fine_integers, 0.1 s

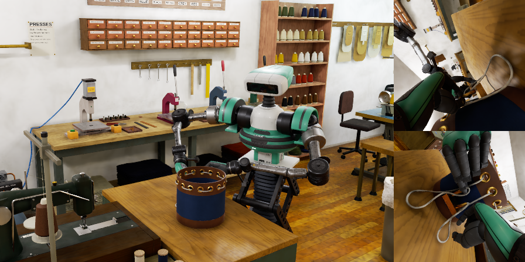R 475 -225 919, 41 3 -91, 46 86 23, 8, tips 15 30 124, 15 63 126, 6 44 74, -10 41 66, -22 39 60. L 430 -146 980, 84 -43 -33, 46 89 2, 0, tips 15 -38 124, 16 -56 125, 6 -45 63, -10 -43 56, -22 -41 51. Base. Camera 2010 835 1708, -81 -52 -25, -54 84 2
47499,-22471,91884,7187,26380,1961,810,1481,3027,12450,1513,6307,12585,618,4366,7415,-1001,4060,6573,-2150,3918,5979,43032,-14560,97973,4680,18556,-3047,0,1519,-3771,12410,1604,-5645,12499,612,-4470,6292,-984,-4315,5564,-2153,-4147,5097,0,0,0

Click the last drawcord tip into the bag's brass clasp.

47476,-22452,91914,7186,26379,1960,843,1486,2979,12449,1498,6293,12582,611,4376,7375,-1006,4061,6581,-2139,3939,5951,43021,-14660,97956,4467,18507,-3159,0,1664,-4970,12012,1788,-4526,12073,606,-4466,6273,-1002,-4299,5557,-2075,-4074,5178,18,0,0
